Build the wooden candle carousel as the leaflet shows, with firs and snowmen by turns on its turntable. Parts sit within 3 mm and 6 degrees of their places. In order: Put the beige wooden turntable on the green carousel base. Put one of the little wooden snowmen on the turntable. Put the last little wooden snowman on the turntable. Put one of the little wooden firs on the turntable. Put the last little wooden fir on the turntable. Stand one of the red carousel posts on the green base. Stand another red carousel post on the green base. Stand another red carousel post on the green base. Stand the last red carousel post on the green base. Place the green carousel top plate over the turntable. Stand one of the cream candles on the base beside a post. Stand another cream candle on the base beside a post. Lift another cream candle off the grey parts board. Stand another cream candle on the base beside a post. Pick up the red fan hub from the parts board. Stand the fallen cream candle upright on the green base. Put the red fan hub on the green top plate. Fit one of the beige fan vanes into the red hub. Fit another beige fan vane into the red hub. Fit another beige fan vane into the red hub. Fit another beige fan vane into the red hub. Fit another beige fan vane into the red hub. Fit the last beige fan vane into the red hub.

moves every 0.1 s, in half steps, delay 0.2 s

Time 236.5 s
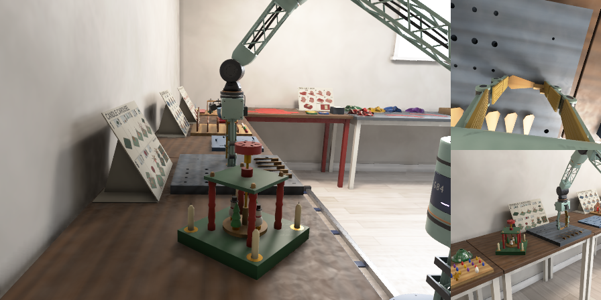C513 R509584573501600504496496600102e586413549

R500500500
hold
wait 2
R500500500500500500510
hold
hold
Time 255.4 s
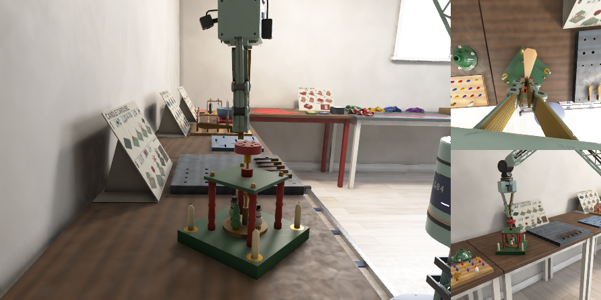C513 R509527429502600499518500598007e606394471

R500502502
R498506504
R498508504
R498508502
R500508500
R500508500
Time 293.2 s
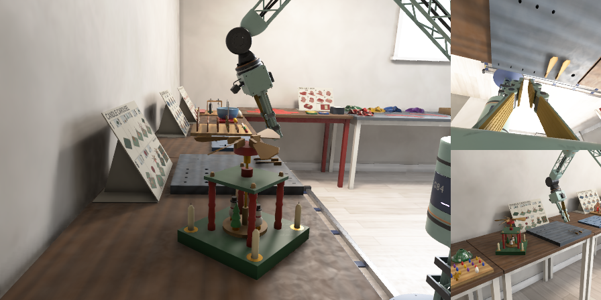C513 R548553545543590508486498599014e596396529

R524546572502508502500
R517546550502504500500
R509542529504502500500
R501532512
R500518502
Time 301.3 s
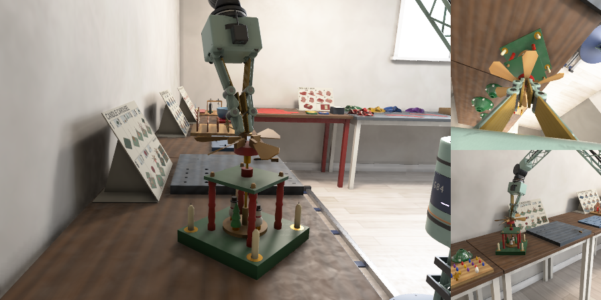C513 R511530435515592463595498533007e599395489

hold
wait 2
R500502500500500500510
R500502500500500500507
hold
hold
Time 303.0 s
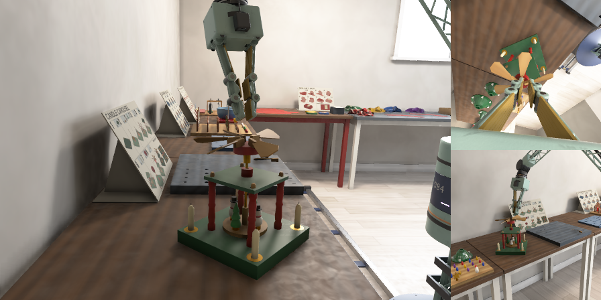C513 R513522446516592464592499538014e603390496

R533522607502474498500
R531528607502472496500
R531528607502472496500
R533530607504470498500
R533528605504468498500
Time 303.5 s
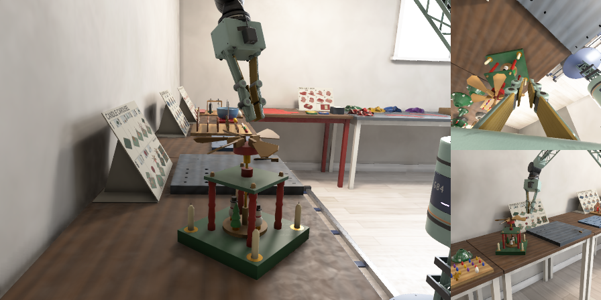C513 R521528474524591467582499557014e602390510

R533530605504468498500
R531532607504468496500
R533530605504466496500
R531534607504466498500
R533534605504466498500
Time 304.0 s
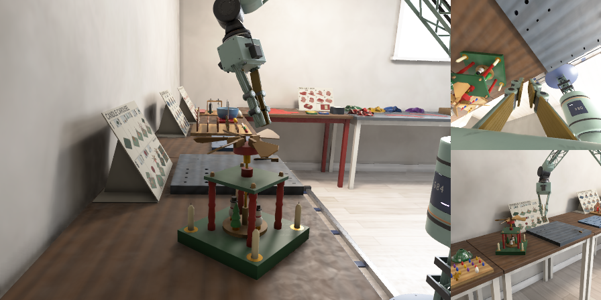C513 R530535503533591474564499577014e599392521

R533532605504466498500
R531534605506466497500
R531534605506466497500
R531536605504468498500
R531536605504470500500
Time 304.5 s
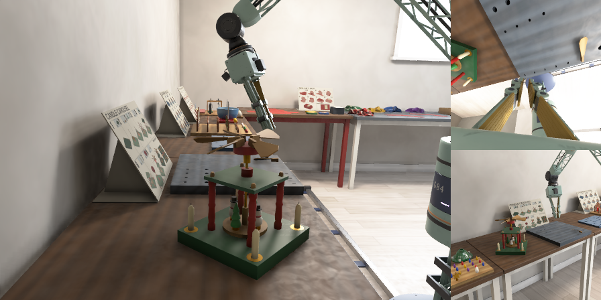C513 R539544531540590485538499593014e597395532

R531536603506470499500
R531536603506470499500
R529540604506474499500
R531542601504476500500
R528546594504478500500
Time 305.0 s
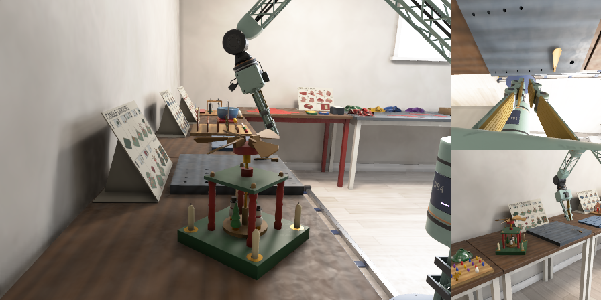C513 R546553556543590494515499599014e596398541

R525548584506482499500
R519546564506486499500
R512544541504488500500
R504538520
R501526508
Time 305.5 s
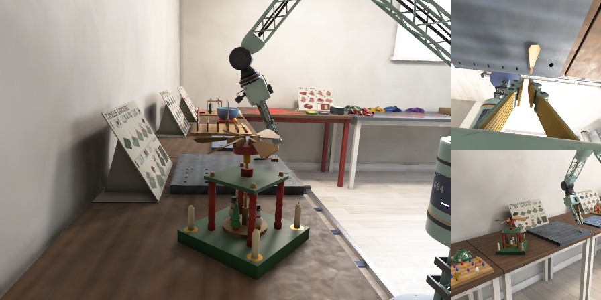C513 R554566580544590502497499600014e594405554

R500512500
hold
hold
hold
R500512500502500502503
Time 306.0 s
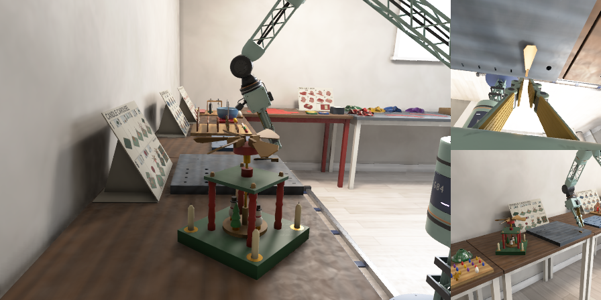C513 R554571581544590504495498600014e592407554

R500524500
R500538500500498500500
R498544500
R500538500500500500500
R500524500
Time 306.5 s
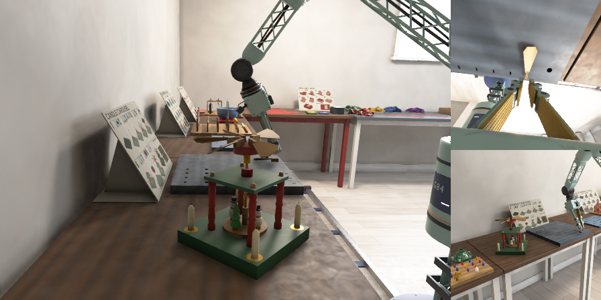C513 R554577581544590505495497600017e589411554

R500510500
hold
hold
R500500500500500502483
hold
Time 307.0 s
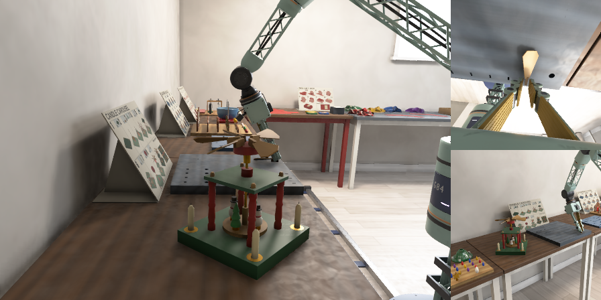C513 R554581581544590505495497600017e588413555

R500500500500500500500
hold
R500500500
hold
R500498500
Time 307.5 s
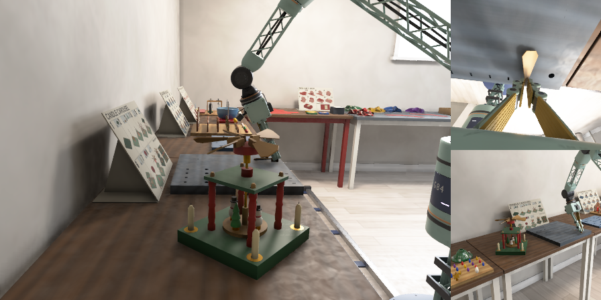C513 R554581581543590505495497600007e588413555

R500488500
R500474498
R499458492500496500500
R496448482500492500500
R490442459500482498500
R487440433500474498500
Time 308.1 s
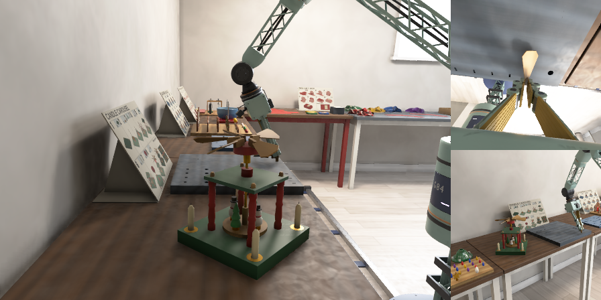C513 R554575580543590506493497600007e592407552

R483442413500464498500
R480442404500458498500
R475446398498454498500
R477448396498450498500
R477448396498446498500
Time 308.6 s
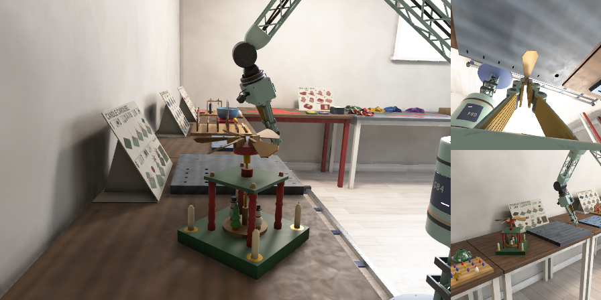C513 R550559560539590519463497593007e597395530

R477450396498444498500
R477452396496440498500
R477452394496438498500
R477450394498436498500
R477452394498436498500
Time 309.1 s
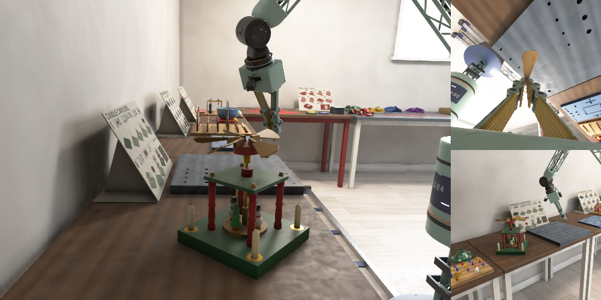C513 R543545532525590535421498561007e607385506

R477454394496434498500
R477456394496434498500
R475456394496434500500
R477456394496432498500
R477456392496432498500
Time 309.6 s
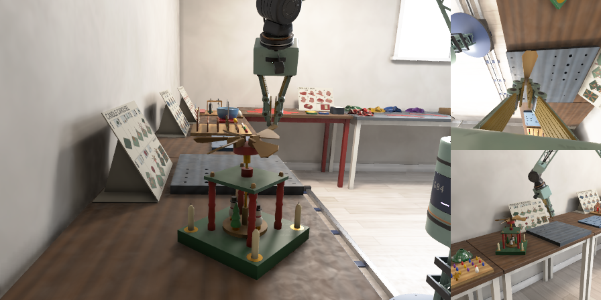C513 R537533504502590543400501504007e621376489

R475460390496434498500
R475462390496436500500
R475460390496436500500
R475462390496438500500
R475466390496442498500
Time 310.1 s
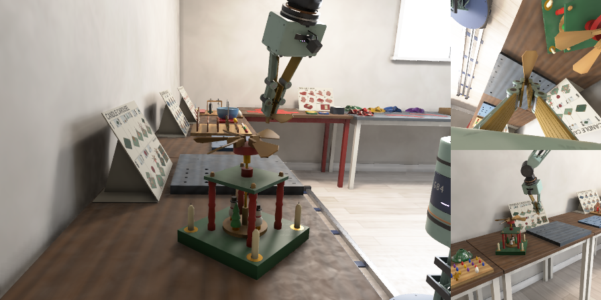C513 R531522474479591537417503445007e634371479

R474472388498444498500
R474476386498448498500
R475486390496454500500
R475502398496458500500
R479522416496466500500
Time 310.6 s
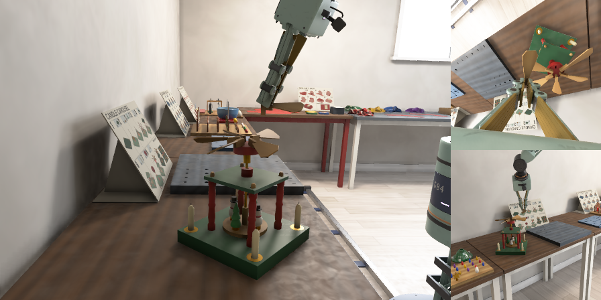C513 R524513444466591523455505411007e638370472

R483538435496474502500
R490548463494480503500
R494550483494484501500
R498538496496490500500
R498524500
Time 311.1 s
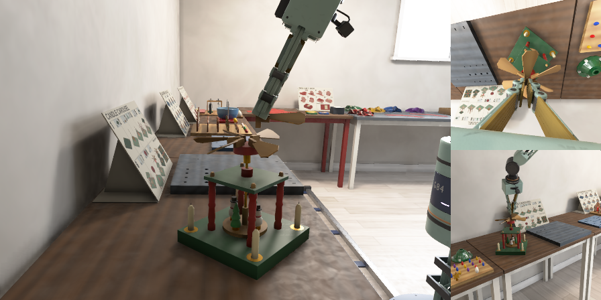C513 R521520427461591514477505403007e635374466

R500512502
hold
hold
hold
R498502502498500498500
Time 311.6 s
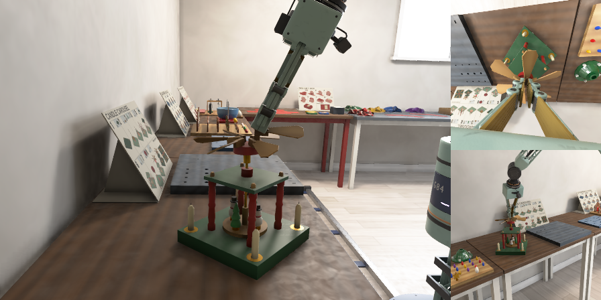C513 R520526426461591510482503402007e633376466

R496504504498500496500
R495506507495500494500
R495508507
R498510504
R500510500
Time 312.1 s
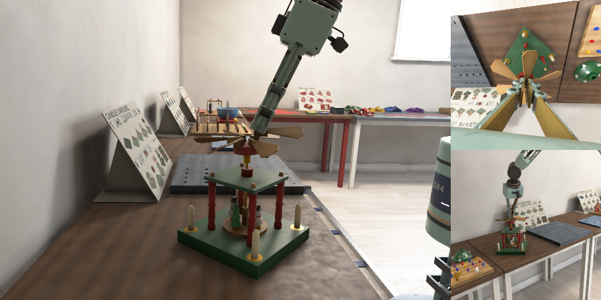C513 R519527427463593509482502402007e631376467

R502510498
R500510500
R500510500
R500510500
R500510500
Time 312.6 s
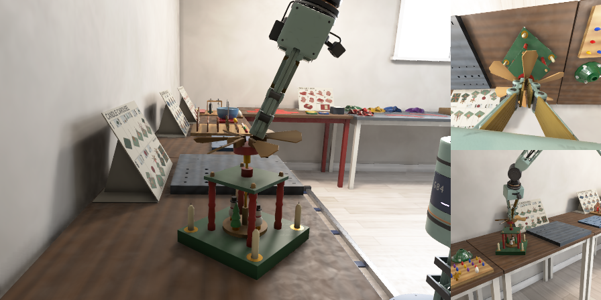C513 R519530427463593508482502402007e630377466

R500508500
hold
hold
R500502500500500500510
R500502500500500500507
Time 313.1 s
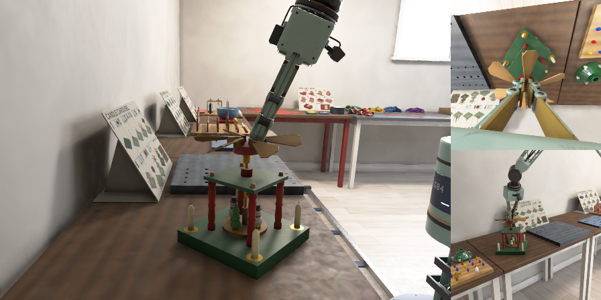C513 R519531427463593508482502402007e629378466

hold
hold
hold
R502496500
R502486500
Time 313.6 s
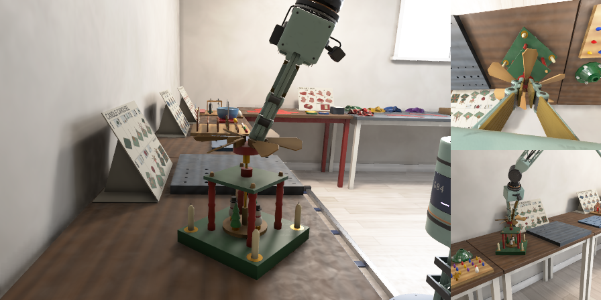C513 R520531427463592508482502402013e629378466

R506472499500500498500
R506460499
R498466500497502490500
R486480503496500480500
R476496504495500472500
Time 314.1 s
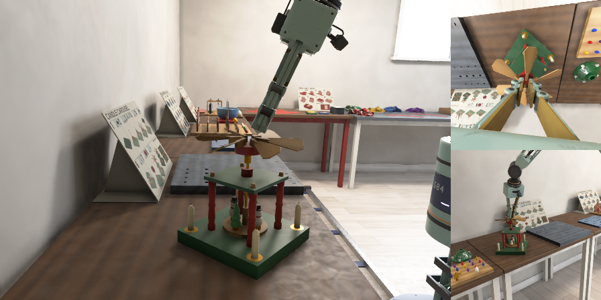C513 R521523427465593508481501402014e632375468

R476502504493500469500
R476504502493500469500
R476510504493500471500
R482512502494500477500
R486514503494500483500
